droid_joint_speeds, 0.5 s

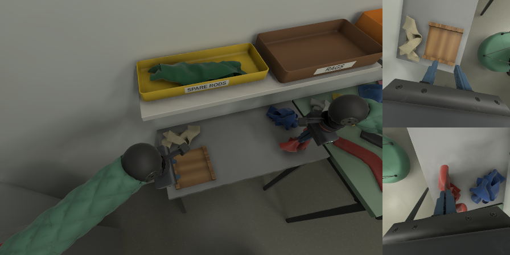R joints 83 62 -77 124 88 -90 -30, 650 -261 122, 10 8 -99, 99 3 10, 2. L joints 89 66 -79 129 94 -78 -25, 621 238 171, 18 -29 -94, -98 -6 -17, 40. Torso joints 505. Base. Camera 417 211 748, 52 -9 -85, -21 -98 -3

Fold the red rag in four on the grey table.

[0.09, -0.02, 0.17, 0.05, 0.16, 0.06, 0.15, 1.00, -0.12, -0.08, 0.10, 0.00, 0.14, 0.43, 0.08, 0.63, -0.001, 0.000, 0.000, 0.000]
